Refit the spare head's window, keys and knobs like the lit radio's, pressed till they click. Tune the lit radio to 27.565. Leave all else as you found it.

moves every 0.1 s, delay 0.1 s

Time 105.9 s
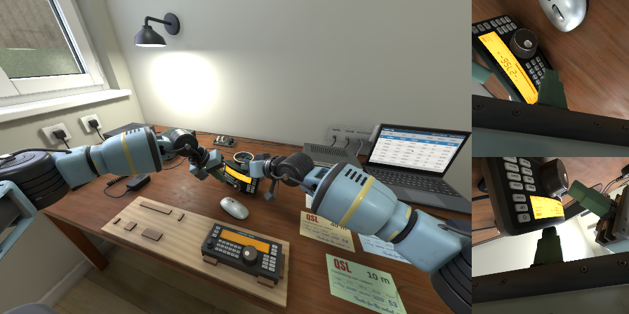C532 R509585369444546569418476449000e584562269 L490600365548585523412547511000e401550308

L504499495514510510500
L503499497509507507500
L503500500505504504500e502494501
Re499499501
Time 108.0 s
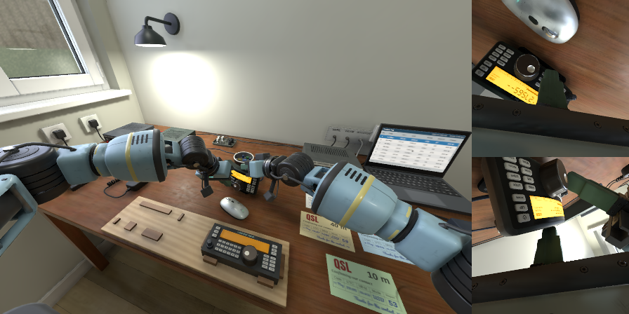C532 R509585369444546569418476449000e584562269 L494602362539585536410528533000e404547309

L493497495
L488491497
L485488503
L486488506
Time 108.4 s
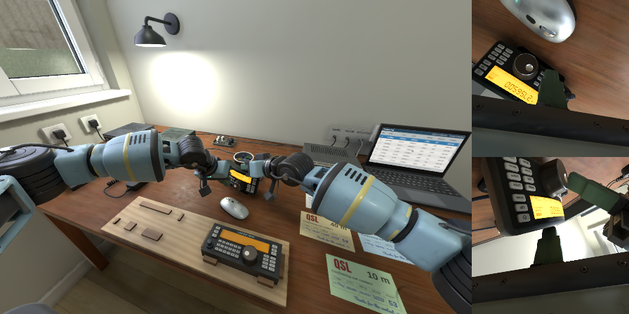C532 R509585369444546569418476449000e584562269 L492600362540584536410528534000e401547308

L488490506
L493493503
hold
hold
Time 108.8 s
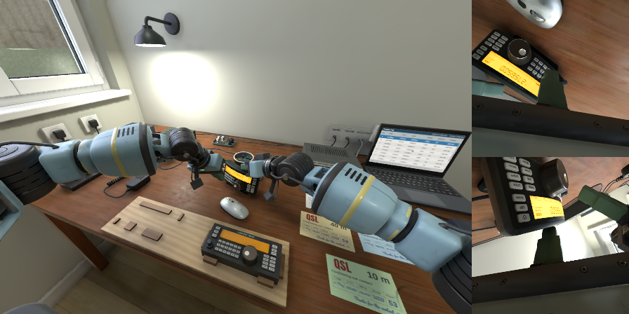C532 R509585369444546569418476449000e584562269 L487596363540584536410528534000e398545307

hold
hold
R500495498498499499540 L500495497500500500540
R502484495498499499540 L500488492500500500540
R511474486500500500540 L499481487500500500540
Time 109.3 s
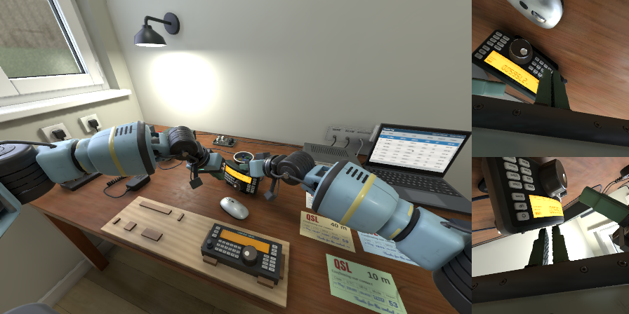C533 R509583368443547568418475448014e584561269 L487594362540584536410528534009e398545306

R520473476500500500540 L499478484500500500540
R527476470500500500540 L500476483500500500540
R528479467500500500540 L499477483499500500540e495486496
R526481469500500500540 L499478485500500500540
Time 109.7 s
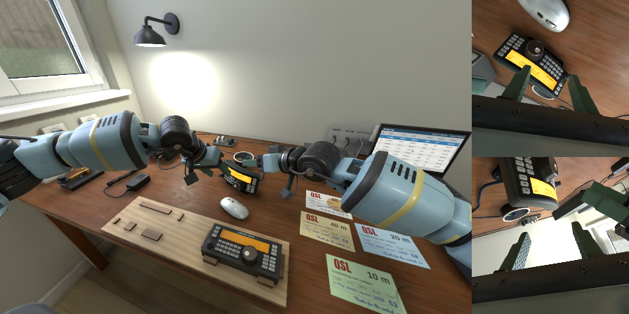C532 R518573358444547568418476449072e596556264 L487584355541584536410529534067e395541305

R523483472499499500530 L499480486500500500536
R518488479 L499484489
R513492485500500500500 L500488492
R506496492 L500494495
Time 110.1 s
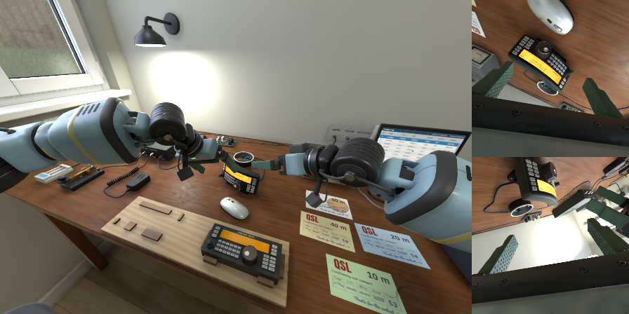C532 R527566347443547568418475449109e609553256 L486576350540584536410528534110e393537303

R502498498
hold
hold
hold
hold
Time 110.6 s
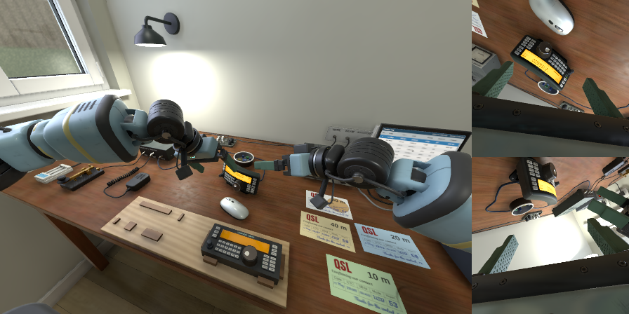C532 R528565346444547568418475449109e611552254 L486576349540584536410528534110e392536303

hold
L501500500
hold
hold
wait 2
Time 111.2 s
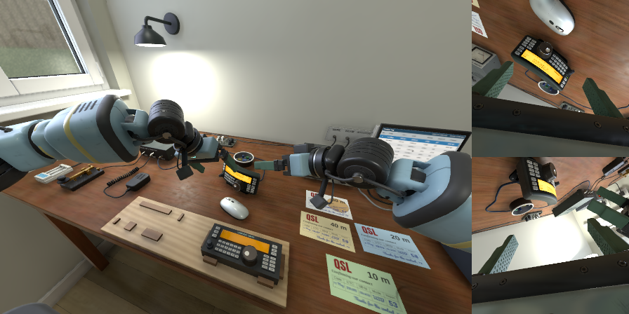C532 R528565346444547568418475449109e611552254 L487576349540584536410528534110e393536303

hold
hold
hold
hold
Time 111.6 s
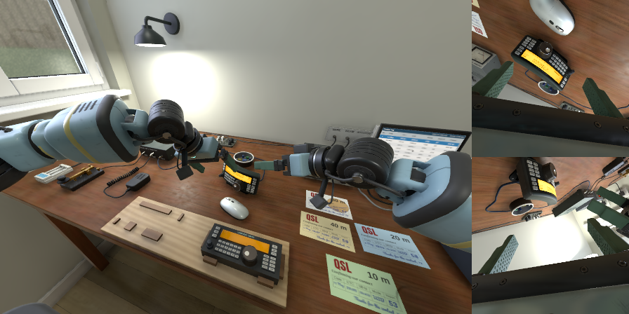C532 R528565346444547568418475449109e611552254 L487576349540584536410528534110e393536303

hold
hold
hold
hold
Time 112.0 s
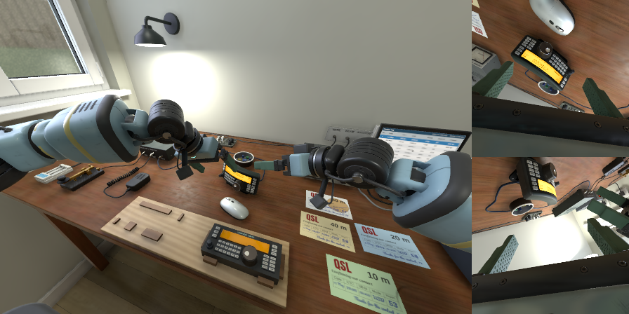C532 R528565346444547568418475449109e611552254 L487576349540584536410528534110e393536303

done
